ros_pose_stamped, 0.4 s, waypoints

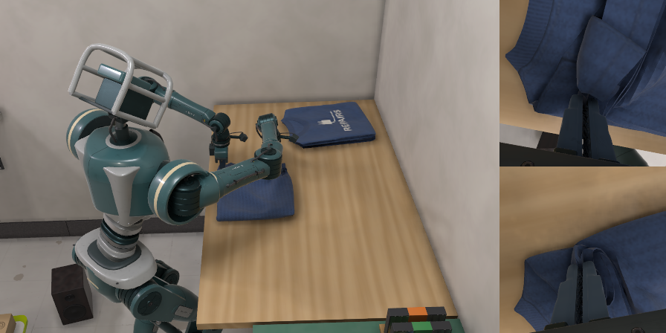R 605 -82 831, 14 -14 -98, -70 -71 0, 3. L 455 69 831, 0 1 -100, -71 -71 0, 4. Base. Camera -636 -1184 2079, 56 57 -60, 69 -72 -3
right_pose: {position: {x: 0.6049, y: -0.0821, z: 0.8308}, orientation: {x: 0.920, y: -0.378, z: 0.094, w: 0.036}}
right_gripper: {position: 0.0030}
left_pose: {position: {x: 0.4548, y: 0.0694, z: 0.8315}, orientation: {x: -0.923, y: 0.384, z: 0.003, w: 0.002}}
left_gripper: {position: 0.0035}
base: {forward: 0.0000, left: 0.0000, turn_left: 0.000}

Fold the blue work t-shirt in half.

right_pose: {position: {x: 0.6073, y: -0.0796, z: 0.8297}, orientation: {x: 0.920, y: -0.378, z: 0.098, w: 0.036}}
right_gripper: {position: 0.0430}
left_pose: {position: {x: 0.4572, y: 0.0719, z: 0.8313}, orientation: {x: -0.924, y: 0.383, z: 0.004, w: 0.002}}
left_gripper: {position: 0.0435}
